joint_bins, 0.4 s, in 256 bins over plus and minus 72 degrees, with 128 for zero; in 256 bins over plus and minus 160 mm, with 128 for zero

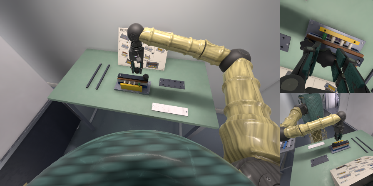R joints 83 32 100 107 -94 -98 -96, 688 -18 187, -1 0 -100, 17 99 0, 36. Torso joints 716. Base. Head -3 54. Camera 123 -5 695, 59 -3 -81, -5 -100 0

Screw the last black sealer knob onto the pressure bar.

131 111 126 112 127 129 81 68 128 128 128 128 128 128
